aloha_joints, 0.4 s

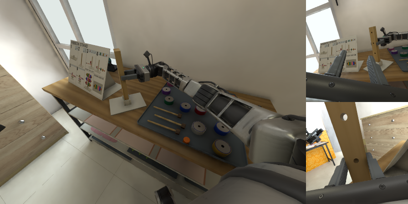R joints 64 24 -50 46 -36 76 -88, 592 -75 181, 2 100 2, 100 -2 0, 39. L joints 127 121 -136 139 -10 15 -127, 371 248 242, 76 -64 15, -52 -73 -45, 46. Torso joints 335. Base. Head -23 42. Camera 115 -33 415, 69 -29 -67, -39 -92 0
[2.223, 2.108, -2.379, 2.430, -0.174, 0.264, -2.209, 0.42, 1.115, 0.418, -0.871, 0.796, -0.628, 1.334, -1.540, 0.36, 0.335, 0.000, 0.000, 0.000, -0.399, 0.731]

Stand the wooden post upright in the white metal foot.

[2.228, 2.098, -2.381, 2.426, -0.171, 0.259, -2.206, 0.42, 1.097, 0.394, -0.883, 0.743, -0.647, 1.348, -1.581, 0.27, 0.334, 0.000, 0.000, 0.001, -0.400, 0.731]
